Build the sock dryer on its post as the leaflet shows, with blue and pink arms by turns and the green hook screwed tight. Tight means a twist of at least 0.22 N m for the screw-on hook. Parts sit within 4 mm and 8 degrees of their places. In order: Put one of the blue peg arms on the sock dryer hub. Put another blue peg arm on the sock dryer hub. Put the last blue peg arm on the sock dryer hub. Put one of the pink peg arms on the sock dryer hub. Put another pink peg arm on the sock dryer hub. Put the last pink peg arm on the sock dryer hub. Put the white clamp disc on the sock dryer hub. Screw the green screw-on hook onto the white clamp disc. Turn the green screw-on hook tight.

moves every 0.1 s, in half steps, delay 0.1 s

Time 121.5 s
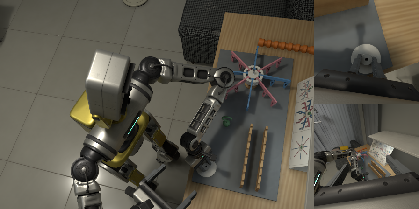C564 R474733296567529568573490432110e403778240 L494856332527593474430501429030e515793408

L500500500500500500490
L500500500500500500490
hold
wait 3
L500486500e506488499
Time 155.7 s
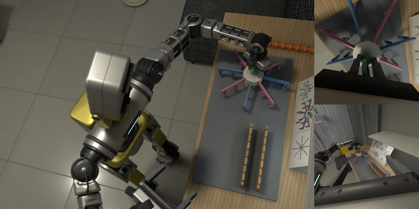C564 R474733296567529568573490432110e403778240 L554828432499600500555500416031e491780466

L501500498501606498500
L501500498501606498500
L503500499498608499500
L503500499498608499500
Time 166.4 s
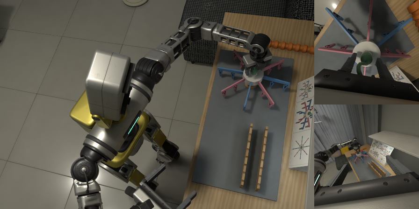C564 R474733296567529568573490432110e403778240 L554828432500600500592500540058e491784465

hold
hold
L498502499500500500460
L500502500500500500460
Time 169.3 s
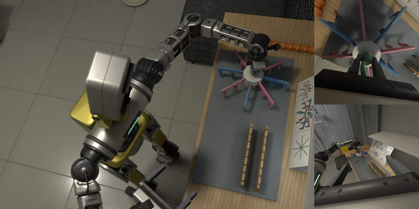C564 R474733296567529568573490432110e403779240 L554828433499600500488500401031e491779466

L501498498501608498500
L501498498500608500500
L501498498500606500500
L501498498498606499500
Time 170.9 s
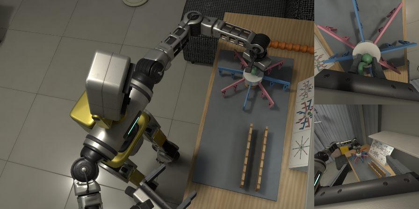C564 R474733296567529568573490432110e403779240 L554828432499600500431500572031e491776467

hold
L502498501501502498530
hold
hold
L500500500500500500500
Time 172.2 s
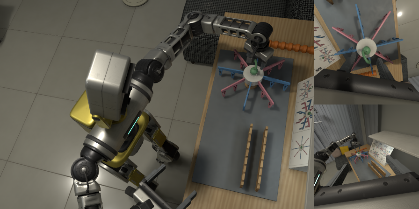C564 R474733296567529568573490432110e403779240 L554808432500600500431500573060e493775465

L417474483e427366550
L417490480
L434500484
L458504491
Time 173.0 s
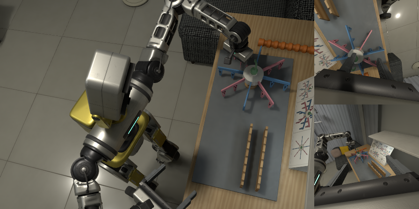C564 R474733296567529568573490432110e403778240 L532801428501600500431500573060e476747473

hold
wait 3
L500502500
hold
hold
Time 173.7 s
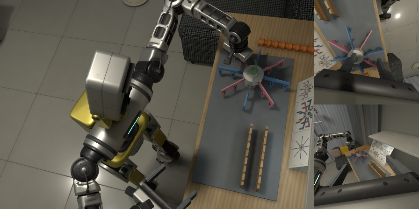C564 R474733296567529568573490432110e403778240 L532801427500600500431500573060e476747473

hold
hold
hold
hold
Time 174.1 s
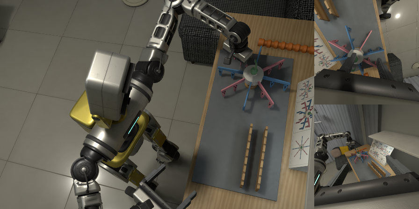C564 R474733296567529568573490432110e403778240 L532801427500600500431500573060e476747473

hold
hold
hold
hold
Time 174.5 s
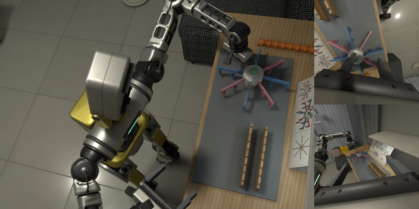C564 R474733296567529568573490432110e403778240 L532801427500600500431500573060e476747473

done
